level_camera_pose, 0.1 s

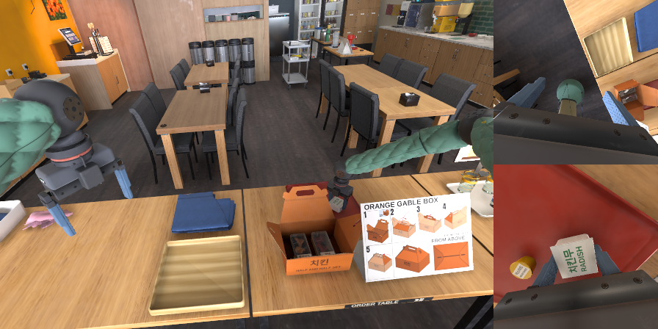R 402 897 970, 0 100 0, 69 0 -73, 63. L -312 335 377, 0 100 0, 58 0 82, 110. Base. Camera 930, -3 55 84, 100 6 0
R601724493500600500569500427063 L422584344500600500558500582110 B500500500

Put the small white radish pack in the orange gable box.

R601724492500600500569500427061
